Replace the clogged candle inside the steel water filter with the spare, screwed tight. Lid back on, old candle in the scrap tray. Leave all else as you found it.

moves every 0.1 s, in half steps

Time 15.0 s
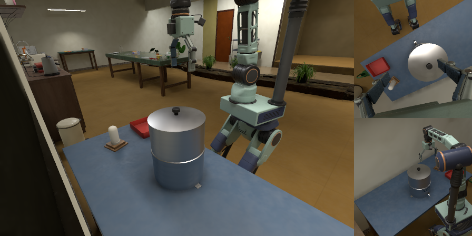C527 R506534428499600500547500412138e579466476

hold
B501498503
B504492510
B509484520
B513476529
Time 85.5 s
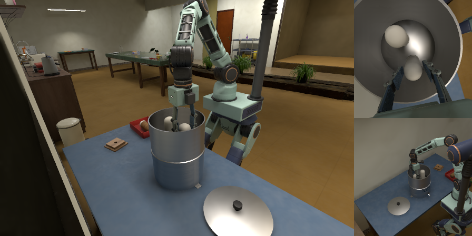C527 R506589395500600500578500562062e522480472

R500500500498380499500
R499500502500380500500
R500500500500382500500e457526518
R502500501498380499500
R500502500499380497500
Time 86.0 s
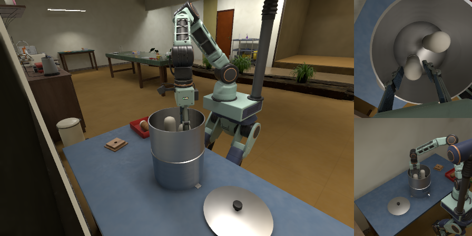C527 R506588395500600500477500597062e512486476

R500502500500380500500
R501500498500380500500
R502500501500388500477
R500500500498432499500
R500500500500474500500
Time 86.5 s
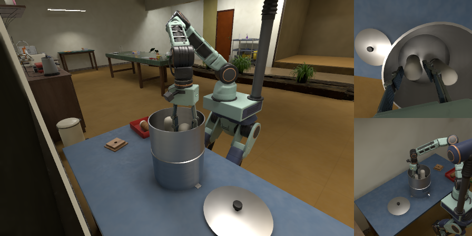C527 R506588395500600500407500537062e502494479

hold
hold
hold
hold
hold
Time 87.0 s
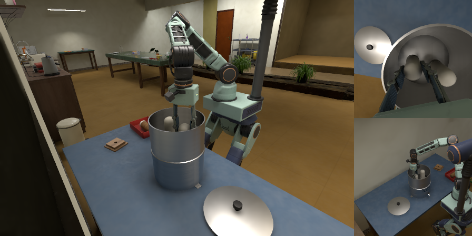C527 R506588395499600500406499535049e502494479

R500502500498508499500
R500502500500550500500
R500502500500596500500e527474492
R500502500500618500500
R500502500500620500500
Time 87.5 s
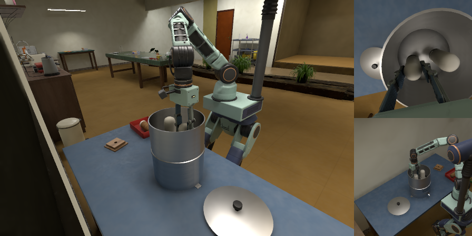C527 R506588395500600500433500574049e508489477

R500502500500620500500
R500502500500620500500
R500502500502620501500
R500502500502620501500
R500502500502618501500e533484484
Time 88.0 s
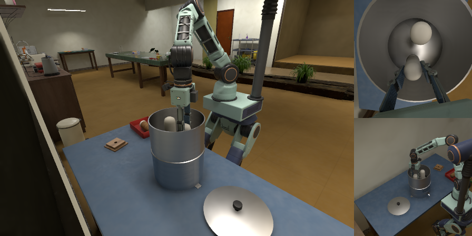C527 R506589395500600499548500588049e520481473

R500502500502618501500
R500502500502620501500
R500502500502620501500
R500502500503620499500
R501502498503622499500
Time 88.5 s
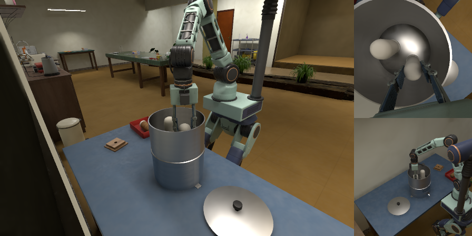C527 R506589395500600499600500507049e529477469

R501502498503620499500
R501502498502620501500e518496487
R500502500502618501500
R500502500502618501500
R500502500502622501500
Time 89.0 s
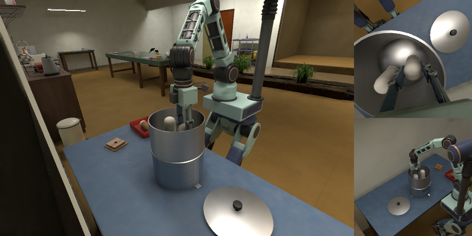C527 R506589395500600500539499408049e535476466

R501502498502622501500
R501502498502620501500
R501502498502620501500
R501502498502620501500
R501504498502620501500
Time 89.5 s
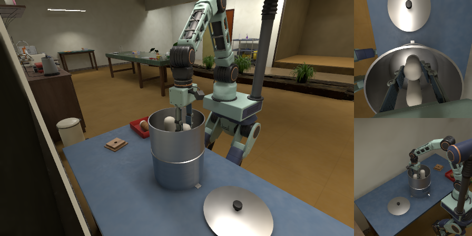C527 R506589395500600499433499425049e541475462

R501504498502620501500e510502489
R501504498503622499500
R501504498503622499500
R501504498502612501500
R501504498500570500500
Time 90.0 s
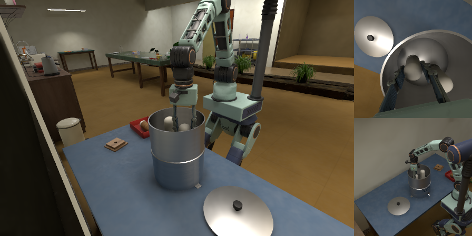C527 R506589395499600500403500523049e545475460

R502502501501530498500
R501502503501514498500
hold
R502502501500510500513
hold
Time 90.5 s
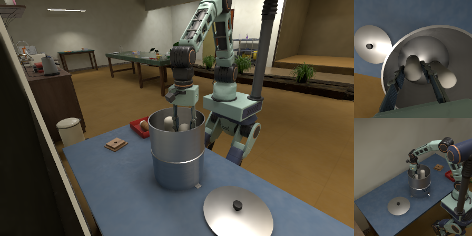C527 R506589395500600500406500533049e545475459

hold
hold
hold
hold
hold
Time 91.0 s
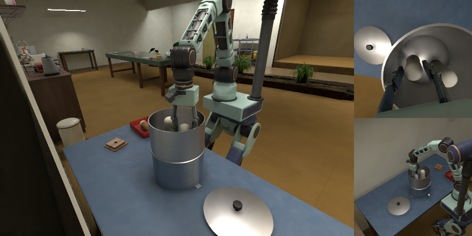C527 R507589395500600500406500535062e545475459

R499500502500502500500
R499496502
R500476500
R501452498
R500426500
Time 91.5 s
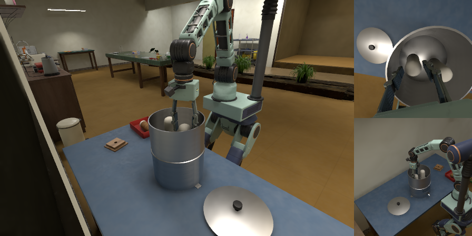C527 R507584395500600500407500536062e547474461

R501412498
R507420490501496498500
R517438480501492498500
R539466460500482500500
R560488437500474500500
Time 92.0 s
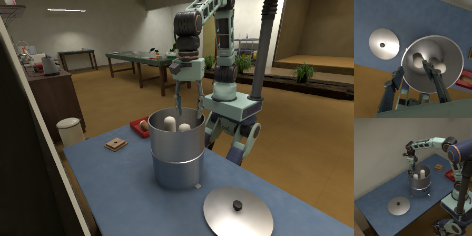C527 R513566389500600499404500527062e550472465

R575502422500468500500
R578510416500464500500
R578526419500460500500
R573550425500458500500
R559576439498460499500
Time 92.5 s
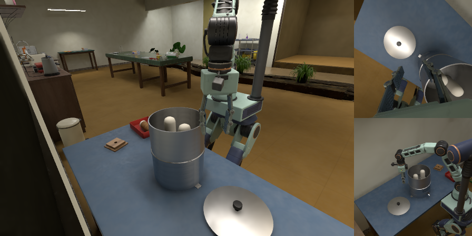C527 R531571370500600501400500495062e551478451

R548594451498460499500e488536446
R539602460498462499500
R537606460498464499500
R536606462498464499500
R536606462498464499500
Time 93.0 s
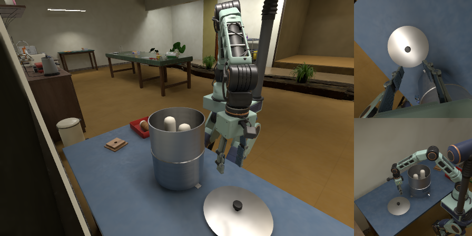C527 R544601356500600501409500457062e549490435

R534602466498466499500
R533596468498468499500
R526574473497474501500
R518552482499482502500
R509524491498490499500e495518488
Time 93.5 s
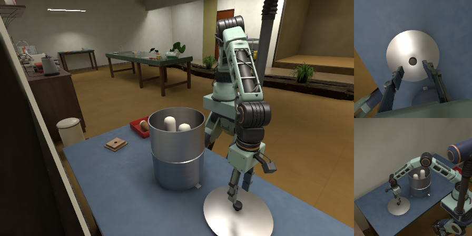C527 R550621349500600501421500438062e550503422

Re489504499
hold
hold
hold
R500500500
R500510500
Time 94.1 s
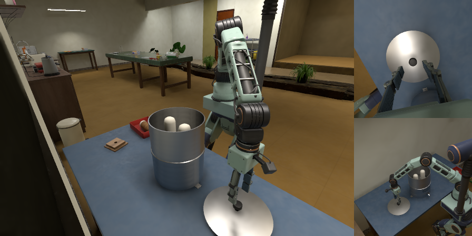C527 R551622349500600500422500437062e549504422

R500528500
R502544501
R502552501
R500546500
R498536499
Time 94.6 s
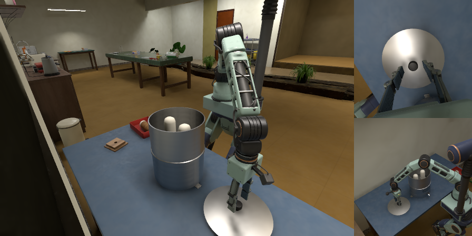C527 R551632349501600500422501437062e549509418

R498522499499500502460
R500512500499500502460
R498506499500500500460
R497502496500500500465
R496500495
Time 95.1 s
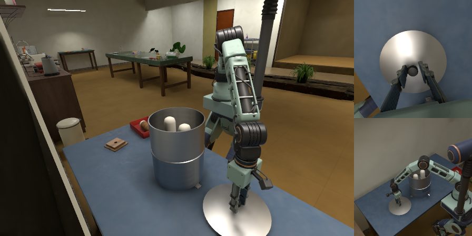C527 R551636350501600501422501437031e549511417

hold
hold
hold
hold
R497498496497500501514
